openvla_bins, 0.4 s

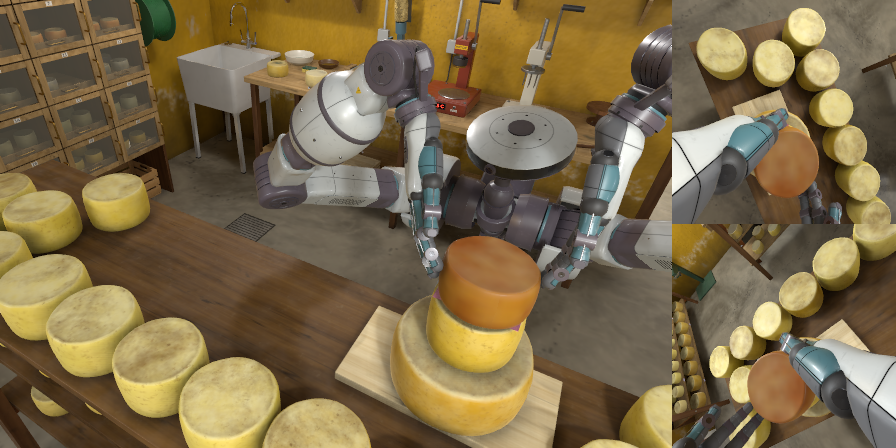R 219 -23 654, 84 53 -9, -53 84 11, 25, tips 72 128 92, 37 166 130, 7 180 136. L 247 -20 611, -90 26 35, -35 -91 -22, 24, tips 72 -128 92, 37 -167 130, 8 -178 137. Camera 694, 4 -81 -58

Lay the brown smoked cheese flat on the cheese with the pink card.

111 87 108 128 128 128 65 128 128 128 127 137 121 126 135 121 149 94 101 128 128 128 65 128 128 128 129 119 119 126 119 121
